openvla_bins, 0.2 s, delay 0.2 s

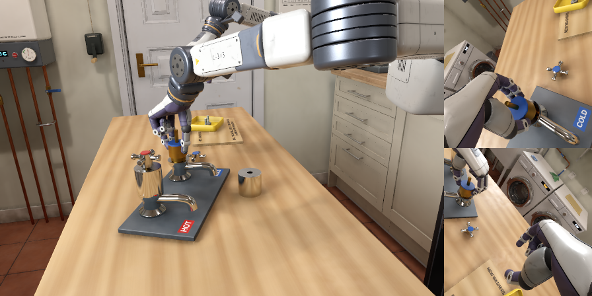R -67 -200 1015, 4 94 35, -86 21 -47, 30, tips 15 15 124, 15 77 125, 6 44 74, -10 40 66, -22 39 60. L -105 -6 809, 4 94 35, 67 23 -71, 34, tips 16 -22 124, 24 -71 125, 6 -71 125, -10 -43 56, -22 -42 51. Base. Camera 368, -4 -94 -35

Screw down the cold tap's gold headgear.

128 128 128 128 128 128 80 128 128 128 128 128 128 128 128 128 128 128 128 128 128 128 128 128 128 130 194 153 52 128 128 128 128 128 128 128 128 128 128 128 128 128 128 128 128 128 128
